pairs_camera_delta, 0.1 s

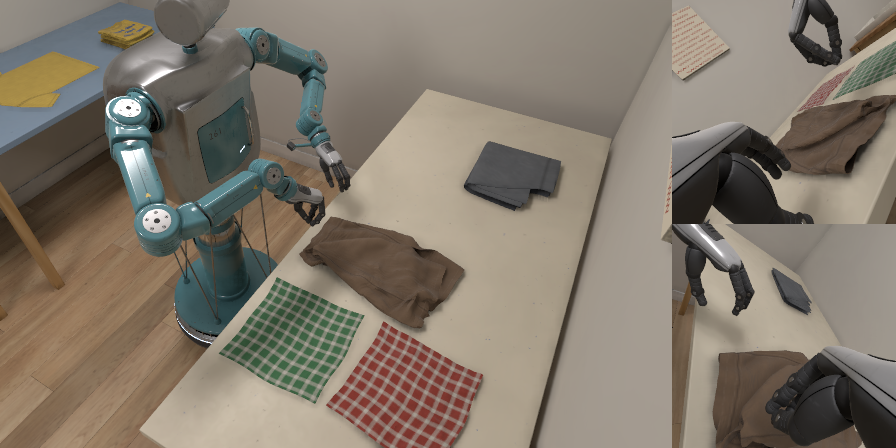R -74 -14 1334, 0 71 71, 96 -19 20, 0, tips 13 45 122, 23 51 126, 2 52 126. L 3 -121 1524, 23 89 40, -53 -23 82, 52, tips 15 -14 124, 21 -80 125, 4 -81 125. Base. Camera 1852, 0 -71 -71

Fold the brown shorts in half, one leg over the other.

R: position x=-1 y=+13 z=+14 rotation rx=+0.0 ry=-4.0 rz=-4.0 grip=+31 thumb thumb_x=+0 thumb_y=-24 thumb_z=+2 index index_x=+1 index_y=+21 index_z=+2 middle middle_x=-1 middle_y=+19 middle_z=+1 | L: position x=+0 y=+0 z=+0 thumb thumb_x=+0 thumb_y=+0 thumb_z=+0 index index_x=+0 index_y=+0 index_z=+0 | base forward=+0 left=+0 turn_left=+0.0
